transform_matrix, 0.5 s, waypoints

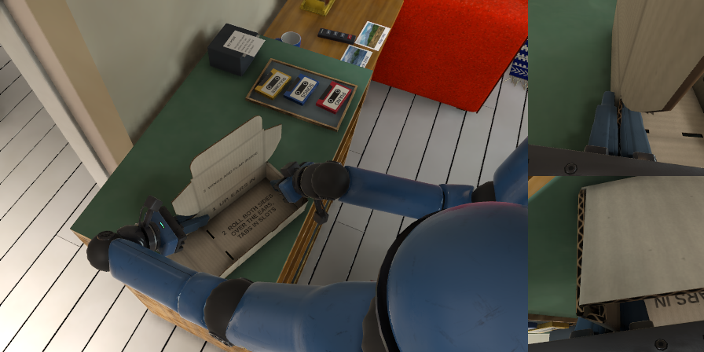R 470 -41 26, 61 -2 -79, 4 100 1, 13. L 528 160 40, -14 -88 -45, -99 13 4, 6. Base. Camera 134 350 903, 37 -37 -85, -71 -70 0
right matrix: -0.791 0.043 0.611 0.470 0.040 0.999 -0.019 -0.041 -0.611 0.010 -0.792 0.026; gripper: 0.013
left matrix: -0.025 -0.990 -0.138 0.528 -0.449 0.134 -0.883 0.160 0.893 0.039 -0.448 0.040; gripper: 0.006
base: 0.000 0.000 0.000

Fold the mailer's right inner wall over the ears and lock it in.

right matrix: -0.779 0.041 0.626 0.474 0.040 0.999 -0.015 -0.040 -0.626 0.014 -0.780 0.024; gripper: 0.028
left matrix: -0.029 -0.991 -0.133 0.529 -0.453 0.131 -0.882 0.161 0.891 0.035 -0.453 0.039; gripper: 0.000
base: 0.000 0.001 -0.001
